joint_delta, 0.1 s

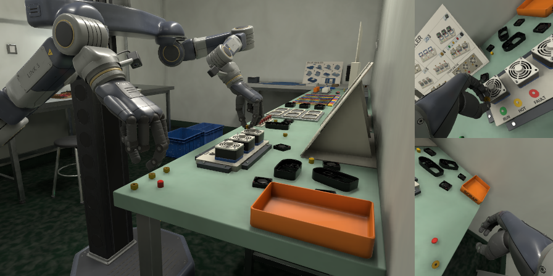R joints 84 60 -60 104 61 -86 4, 450 -415 100, 0 0 -100, 100 0 0, 23, tips 15 28 124, 24 66 126, 6 66 125, -10 40 66, -22 39 59. L joints 33 101 -102 115 57 -72 91, 462 85 69, 0 1 -100, -100 1 0, 7, tips 16 -36 124, 24 -59 126, 6 -56 124, -9 -40 59, -21 -40 53. Torso joints 476. Base. Camera 775 -791 267, -45 85 -26, 88 47 0

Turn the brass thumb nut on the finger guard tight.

R500499499500499501499501t500500500i500500500m500500500r500500500l500500501 L588508495498552693228493t502481493i498512495m499506498r499499498l500499499 B500500500
